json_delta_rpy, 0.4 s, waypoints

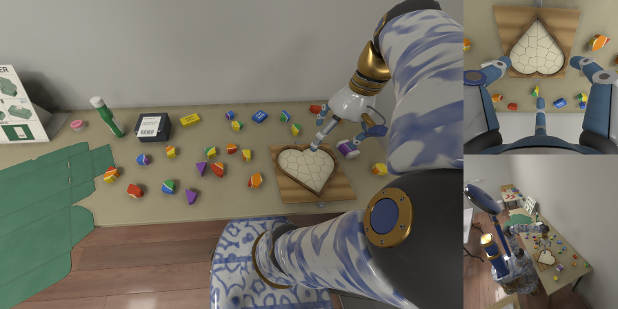R 310 -139 184, 0 1 -100, 47 88 1, 104, tips 0 -60 146, 52 30 147, -52 30 147. Base. Camera 13 147 535, 59 -4 -81, -6 -100 0

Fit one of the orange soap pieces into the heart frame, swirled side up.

{"arm": {"position": {"x": 3.7, "y": 7.7, "z": -4.4}, "rotation": {"roll": 0.0, "pitch": 0.0, "yaw": 1.0}, "grip": 0.66, "thumb": {"thumb_x": 0.0, "thumb_y": 10.0, "thumb_z": 0.0}, "index": {"index_x": -5.0, "index_y": -2.0, "index_z": 0.0}, "middle": {"middle_x": 5.0, "middle_y": -2.0, "middle_z": 0.0}}}
